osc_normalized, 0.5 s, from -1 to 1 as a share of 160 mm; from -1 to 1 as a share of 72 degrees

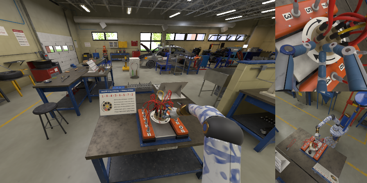R 692 94 195, 41 58 -70, 83 -56 2, 14, tips 0 -22 145, 10 6 142, -8 8 142. Base. Camera 29 174 752, 86 22 -46, 25 -97 0

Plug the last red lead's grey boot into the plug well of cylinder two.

[-0.285, -0.302, 0.184, 0.156, -0.111, -0.004, 0.61, 0.000, 0.000, 0.000, 0.037, 0.021, 0.016, -0.045, 0.014, 0.018, 0.000, 0.000, 0.000]
